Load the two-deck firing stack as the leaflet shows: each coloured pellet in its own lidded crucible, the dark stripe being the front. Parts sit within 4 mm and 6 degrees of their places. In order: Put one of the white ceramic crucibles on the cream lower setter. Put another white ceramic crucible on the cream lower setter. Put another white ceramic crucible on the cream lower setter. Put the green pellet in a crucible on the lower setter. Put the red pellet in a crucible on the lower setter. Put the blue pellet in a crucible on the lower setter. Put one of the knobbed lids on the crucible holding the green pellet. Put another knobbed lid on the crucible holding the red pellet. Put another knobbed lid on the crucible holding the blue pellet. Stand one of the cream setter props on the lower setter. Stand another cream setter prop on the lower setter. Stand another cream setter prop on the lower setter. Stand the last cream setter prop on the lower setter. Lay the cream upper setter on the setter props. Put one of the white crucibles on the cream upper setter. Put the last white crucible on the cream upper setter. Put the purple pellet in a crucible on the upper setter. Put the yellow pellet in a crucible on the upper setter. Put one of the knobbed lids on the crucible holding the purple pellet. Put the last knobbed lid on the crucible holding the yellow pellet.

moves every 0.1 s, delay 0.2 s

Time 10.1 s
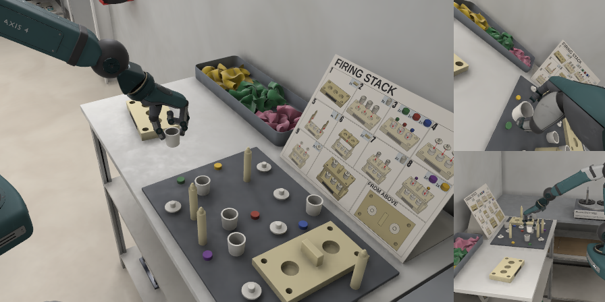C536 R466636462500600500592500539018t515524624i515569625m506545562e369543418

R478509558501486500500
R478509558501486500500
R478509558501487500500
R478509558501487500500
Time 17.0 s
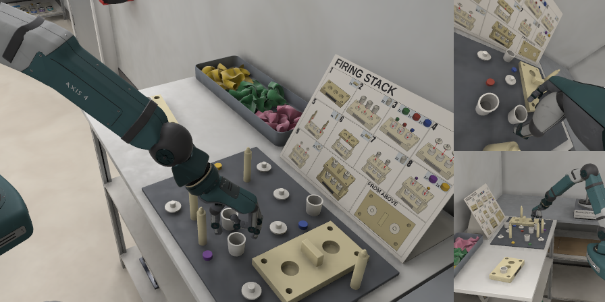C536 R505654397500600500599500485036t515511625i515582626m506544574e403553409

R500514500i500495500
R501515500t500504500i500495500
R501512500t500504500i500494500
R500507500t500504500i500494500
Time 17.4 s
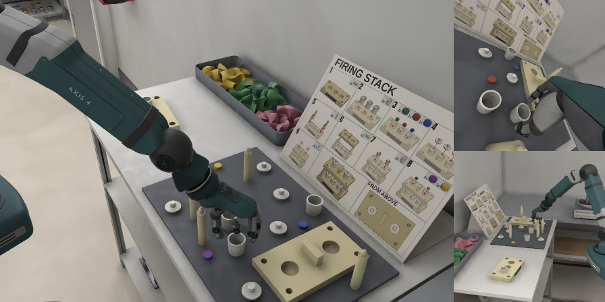C536 R505659397500600500599500485030t515515625i515577626m506544574e406554409

Rt500504500i500493500
Rt500505500i500493500
Rt500505500i500493500
Rt500505500i500499500
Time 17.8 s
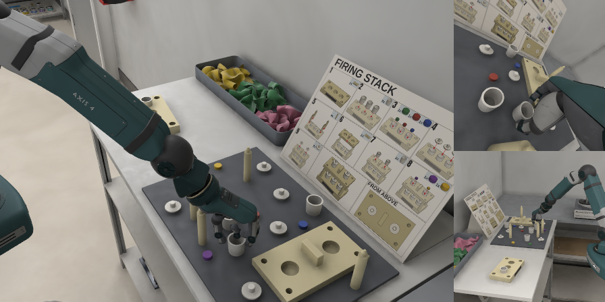C536 R505661397500600500599500485023t515519625i515571626m506544574e407555409

Rt500503499i500495498
Rt501507498i501491497m500500498
R500498500t501509498i501488497m500500497
R499486501t501510498i501490498
R498471505m500500497
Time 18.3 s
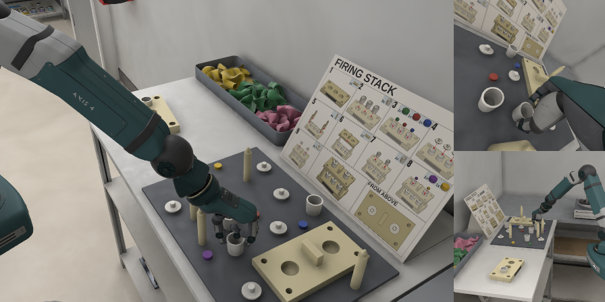C536 R505661397500600500599500485019t515521624i515567625m506544573e406554409

R492461516500497500500m500500497
R487459528500495500500m500500497
R482465540500492500500
R478474547500491501500m500500497
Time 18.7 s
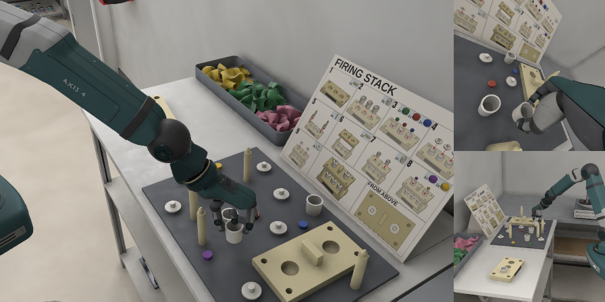C536 R503649401500600500599500487019t515521624i515567625m506544569e397550412

R476483551500489501500
R476488554500489501500
R476493556501488500500m500500497
R475496557501488500500
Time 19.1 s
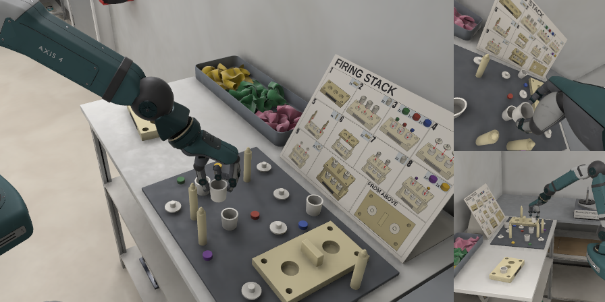C536 R495639417500600500600500499019t515521624i515567625m506544566e388546415

R474498557500487501500
R474500557500487501500m500501498
R474503557500486501500
R475504557501486500500
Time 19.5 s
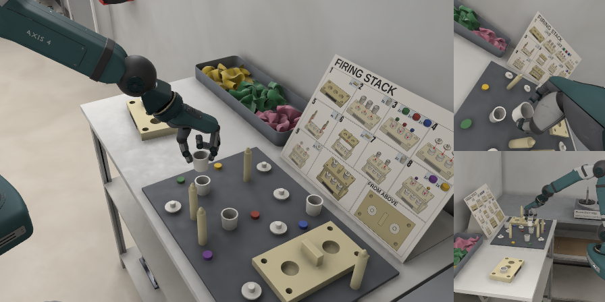C536 R484637441500600499598500519019t515521624i515567625m506544564e378544418

R474505558501486500500
R474505558501486501500
R474506558501486501500
R473506558501486500500
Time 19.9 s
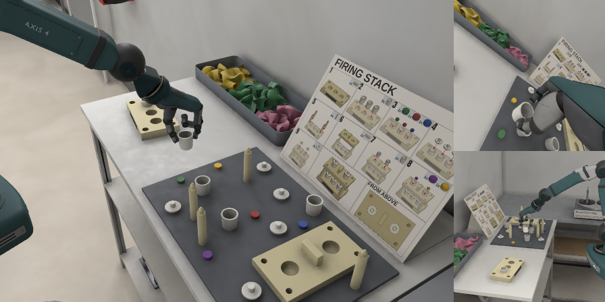C536 R475638460501600500594500535019t515521624i515567625m506545562e376544420

R473506558501486500500
R472505558500486501500
R473506558500486501500
R473506557501487500500
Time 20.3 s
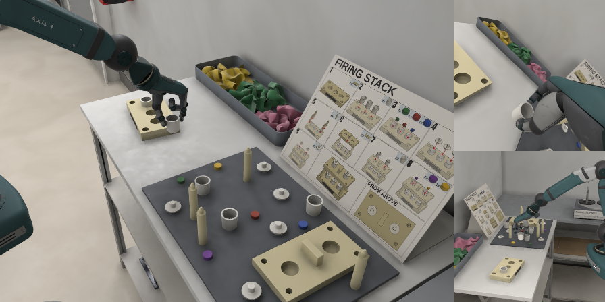C536 R464640485500600500583500555019t515521624i515567625m506545562e378544425

R472506557501487500500
R472507557501487500500
R473510557501488500500
R474514553501489500500
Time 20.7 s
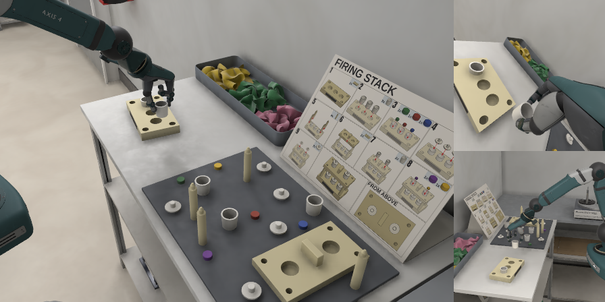C536 R455642504500600499573500568019t515521624i515567625m506545562e380546430

R478520543501491500500
R484524531501494500500
R490520518
R495512507
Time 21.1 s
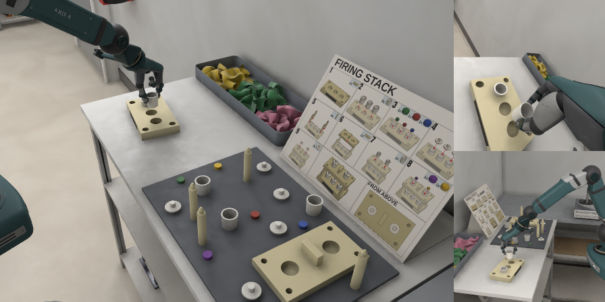C536 R445648524500600499562500579019t515521624i515567625m506545562e384549440

R497504502500500500500t499509498
hold
R499501501500500500500
hold
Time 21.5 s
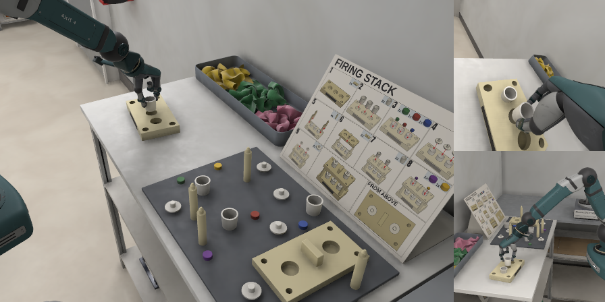C536 R443653529500600500560500580019t515522624i515567625m506545562e386551445

R500501500
R500507500
R501514500
R501516501t502509499
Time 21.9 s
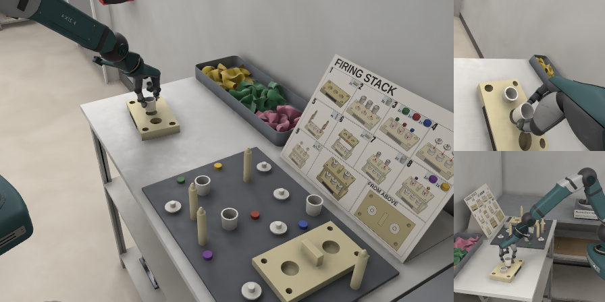C536 R443654529500600500559500580019t514521624i515567625m506545562e386551445

R500513500
R499508500
hold
hold
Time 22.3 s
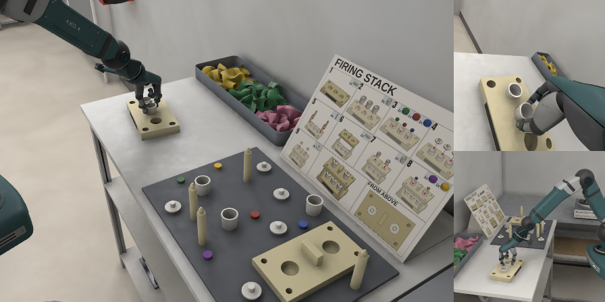C536 R443659529500600500560500580019t514521624i515567625m506545562e388553448

hold
R500500500t501505499i501495499
R500501500t500500499i500499500
Rt500498500i500502500
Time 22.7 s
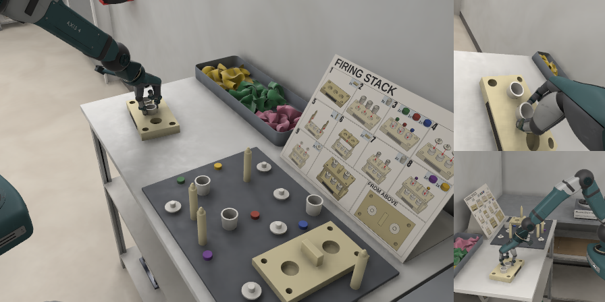C536 R443660529500600500559500580019t514521624i515567625m506545562e388553448

R501498499t500496500i500504500
R502488496t500493501i500510500m500499503
R505476491500502500500t501494500m500499507
R511472478500505500500t501499500i500506500m500498508
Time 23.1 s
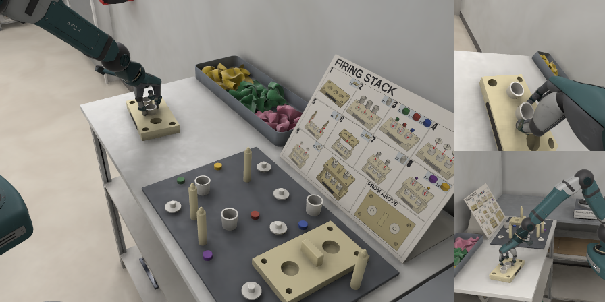C536 R443660529500600500559500580023t514519624i515569626m506545562e388553448

R518475464500508500500i500501500m500499507
R524481454500510500500m500500505
R526487451499511500500m500501504
R527493449499512500500
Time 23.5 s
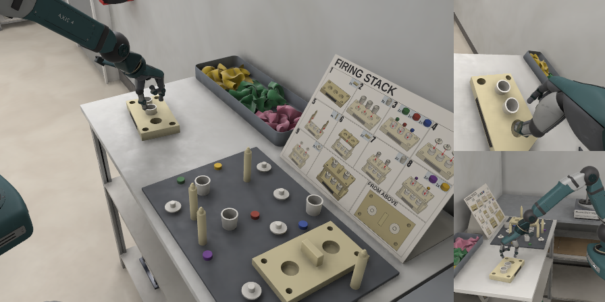C536 R448649518500600501566499575029t515516624i515577626m506543571e383548437

R527496448499512500500
R528497448499513500500
R528498447499513500500
R528498447499513500500
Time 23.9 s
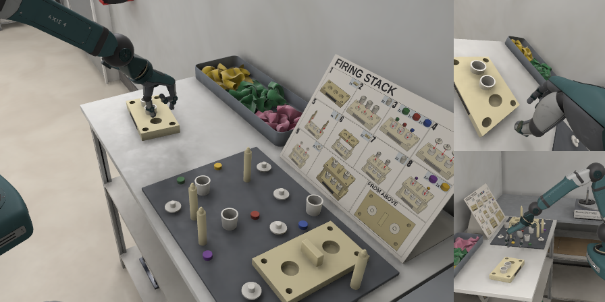C536 R458646498500600500578500563029t515516624i515577626m506544574e381546429

R528498446499513500500
R528497446500513500500
R528497446500513500500
R528498446499513500500
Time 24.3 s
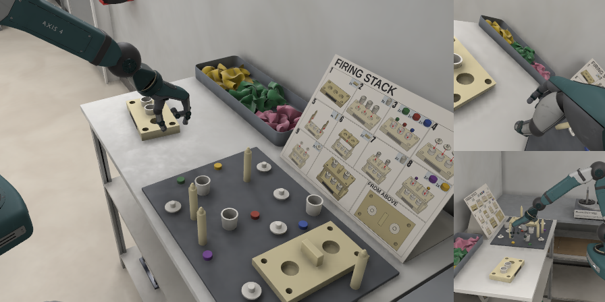C536 R468645480500600500587500550029t515516624i515577626m506544574e381545425

R528498446499513500500
R528498446500513499500
R527498446500513499500
R527498445499513500500
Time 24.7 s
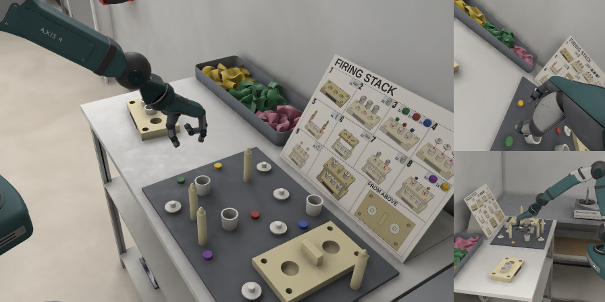C536 R480644457499600500595500530029t515516624i515577626m506544574e383545421

R528499445499512500500
R527502445499512500500
R527505446500512499500
R525513449500511499500
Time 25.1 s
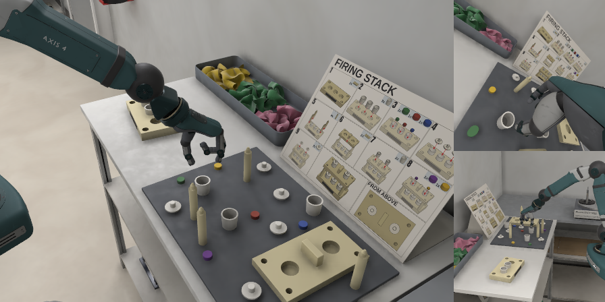C536 R491643437500600500599500513029t515516624i515577626m506544574e388546418

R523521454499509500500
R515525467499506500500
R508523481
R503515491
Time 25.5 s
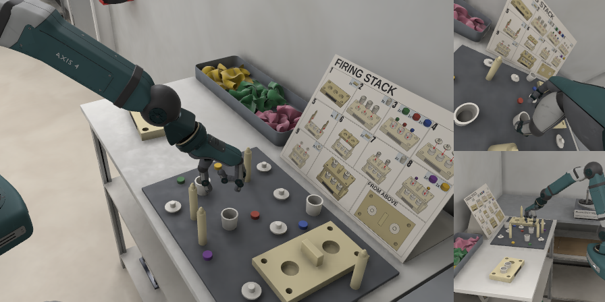C536 R500649418499600500600501499029t515516624i515577626m506544574e398550415

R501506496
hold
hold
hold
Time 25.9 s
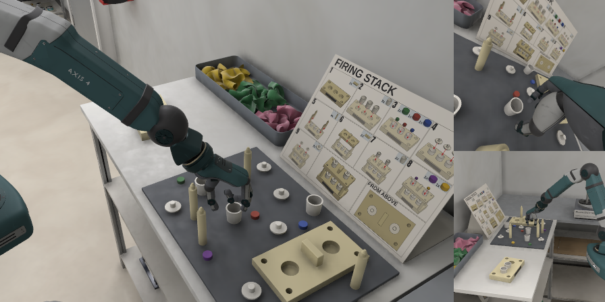C536 R502654415500600500600500497029t515516624i515577626m506544574e400551414

R505501508500499500500t500495500i500505500
R510501516500497500500
R512501520500496500500
R510500518500497500500
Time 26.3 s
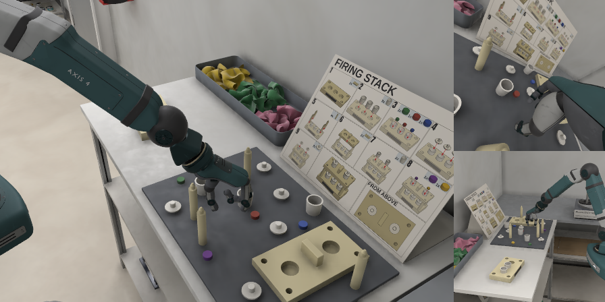C536 R502654416500600500600500498030t515516624i515578626m506544574e401551415

R505500511
hold
hold
hold
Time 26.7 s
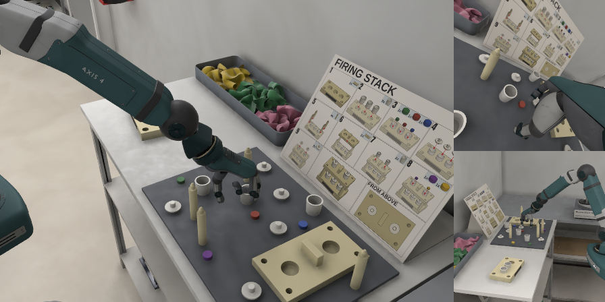C536 R506655422500600500600500502036t515512624i515582626m506544574e404553416

R504499508500498500500
R508497516500497500500
R512496523500495500500
R513497526500495500500
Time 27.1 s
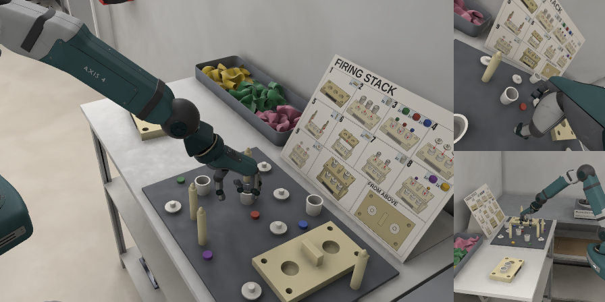C536 R508654426500600500600500504036t515512624i515582626m506544574e405553417

R511501523500496500500
R507505516
R503504508500499499500
hold
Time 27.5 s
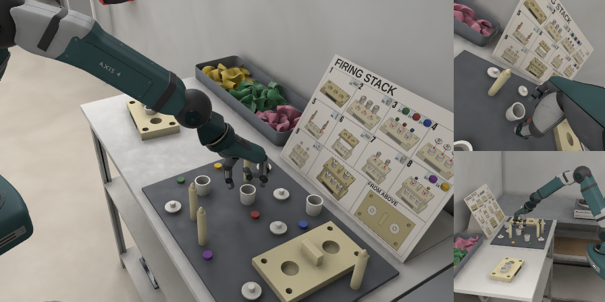C536 R512654434499600500600501510036t515512624i515582626m506544574e408555420

hold
R500500501500500500500
R500502500t500506500i500495500
R500507500
R500513500t500506500i500495500
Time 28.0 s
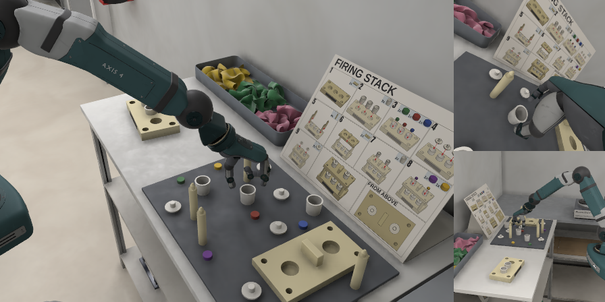C536 R512655435500600500599500510036t515512624i515582626m506544574e409556420

R500514500t500504500i500494500
R500511500t500504500i500494500
R499506500i500494500
Rt500504500i500494500
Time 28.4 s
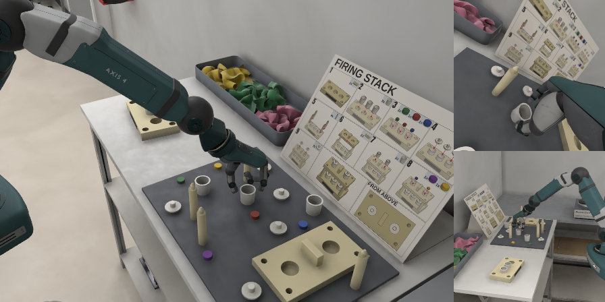C536 R512659435500600500599500510027t515518624i515576626m506544574e411557420

Rt500504500i500494500
Rt500504500i500498500
Rt500501500i500497499
Rt500504499i501493498m500500499
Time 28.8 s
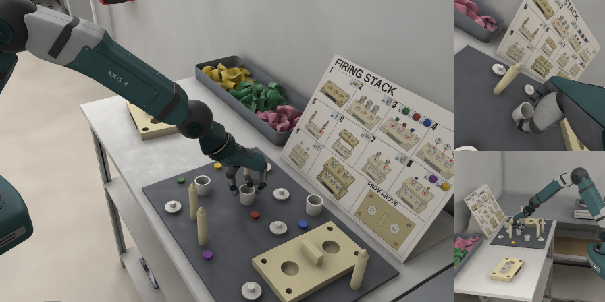C536 R512660435500600500599500510020t515522624i515569626m506544574e412557421

Rt500508498i501489497m500500497
R500498500t500509498
R500487501t501510498i501491498m500500497
R498473503500499500500m500500497
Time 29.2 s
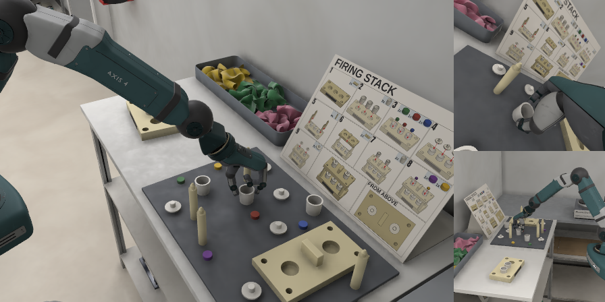C536 R512660435500600500599500510019t515521624i515568625m506544573e412557421

R491461511500498500500m500500497
R484457520500496500500m500500497
R476463530500494500500
R471474537500492501500m500500497
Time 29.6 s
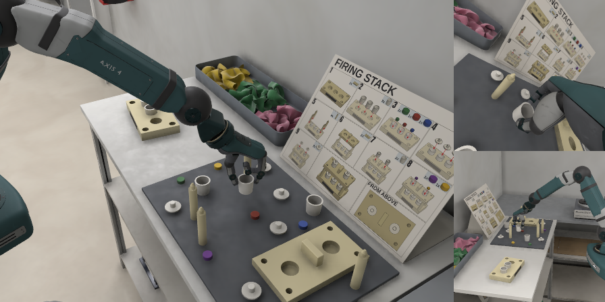C536 R510648438500600500599500512018t515522624i515568625m507544569e403552421

R468484542500490501500
R466491545500489500500
R465497546500489500500m500500497
R465501547500489501500
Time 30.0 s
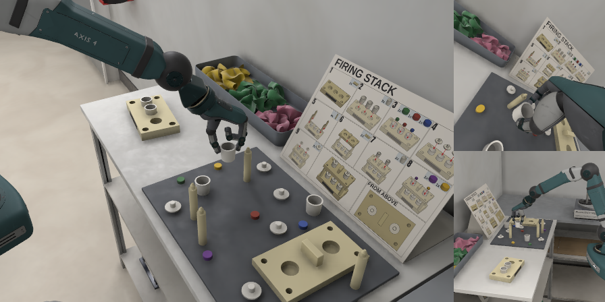C536 R500639451500600500597500523018t515522624i515568625m507544566e394549423

R465505547500489501500
R465507548500488501500
R464508548501488500500
R464509548501488500500
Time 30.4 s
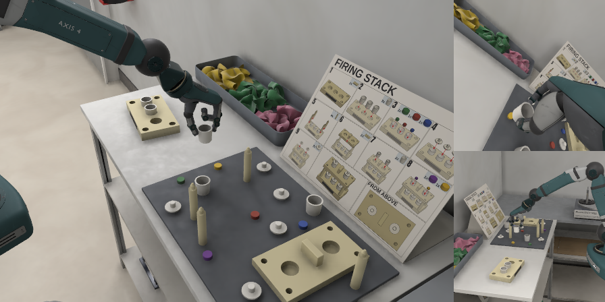C536 R485639468500600500593500538018t515522624i515568625m507544563e387546425

R464509547501488500500
R465510547500488501500
R464510548500488501500
R464510548500487501500
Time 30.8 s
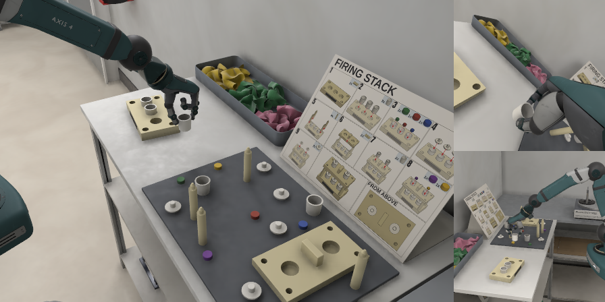C536 R470643489501600500583500555018t515522624i515568625m507544563e383546429

R463510547501488500500
R465512546501488500500
R471515538501490500500
R478518528500493501500
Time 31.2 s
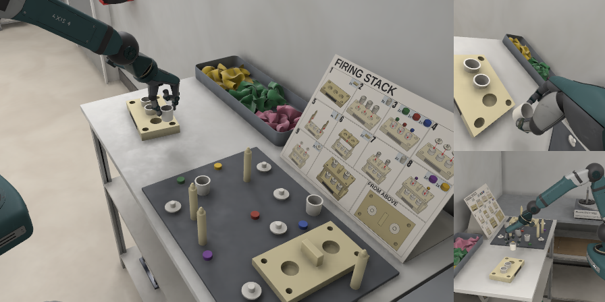C536 R457646505500600500574500567018t515522624i515568625m507544563e383547433

R487514516
R494509508501499500500
R497504503
hold
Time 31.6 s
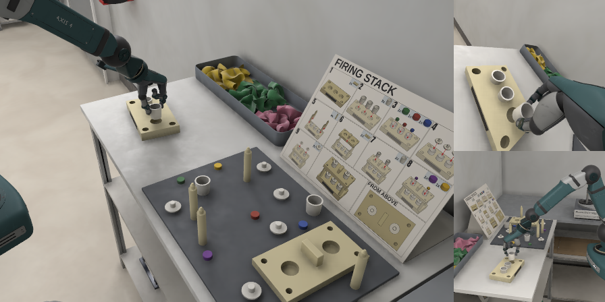C536 R448653517500600499566501575018t515522624i515568625m507544563e385549439

hold
R500500500
R500501500
R500507500
R500514500
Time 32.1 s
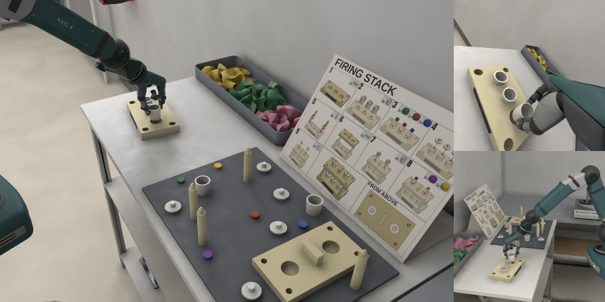C536 R448654517500600500566500575018t515522624i515568625m507544563e385549439

R501516500
R500513500
R500507499
hold
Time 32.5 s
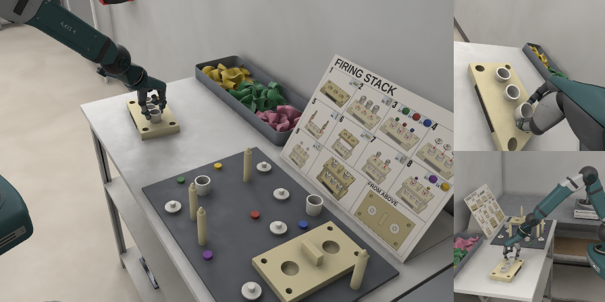C536 R448658517500600500566500575018t515522624i515568625m507544563e387550441

R500500500
hold
Rt500507499i501493499m500501500
R500500500t500502500i500498500
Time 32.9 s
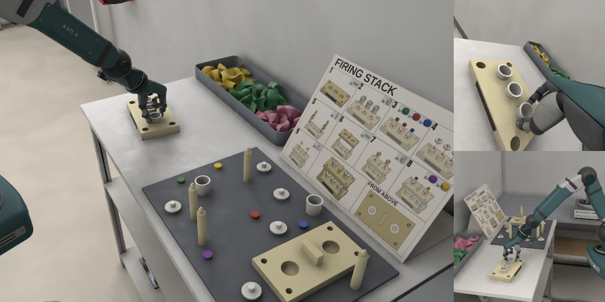C536 R448660517500600500566500575018t515522624i515568625m507544563e387550442

R500501500t500499500i500501500m500499500
Rt500497500i500503500m500499500
R500499500t500495500i500505500
R501488498t500494500i500508500m500500505
R502477494500501500500t500497500i500506500m500500506
